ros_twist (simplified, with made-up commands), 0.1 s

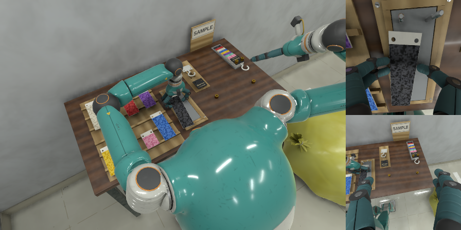R 219 -358 330, 67 -15 -73, -18 -98 4, 126, tips 0 -75 146, 12 74 147, -12 74 147. L 422 -80 16, -1 -3 -100, -16 -99 3, 53, tips 0 35 133, 12 -34 134, -12 -34 134. Base. Camera -96 240 811, 49 -28 -83, -53 -85 -3

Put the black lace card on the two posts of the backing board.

right_twist: {linear: {x: 0.000, y: 0.000, z: 0.000}, angular: {x: 0.00, y: 0.00, z: 0.00}}
right_gripper: {position: 0.126}
right_thumb: {thumb_x: 0.000, thumb_y: 0.000, thumb_z: 0.000}
right_index: {index_x: 0.000, index_y: 0.000, index_z: 0.000}
right_middle: {middle_x: 0.000, middle_y: 0.000, middle_z: 0.000}
left_twist: {linear: {x: -0.001, y: 0.000, z: -0.013}, angular: {x: 0.00, y: 0.00, z: 0.00}}
left_gripper: {position: 0.053}
left_thumb: {thumb_x: 0.000, thumb_y: 0.000, thumb_z: 0.000}
left_index: {index_x: 0.000, index_y: 0.000, index_z: 0.000}
left_middle: {middle_x: 0.000, middle_y: 0.000, middle_z: 0.000}
cmd_vel: {linear: {x: 0.000, y: 0.000}, angular: {z: 0.00}}
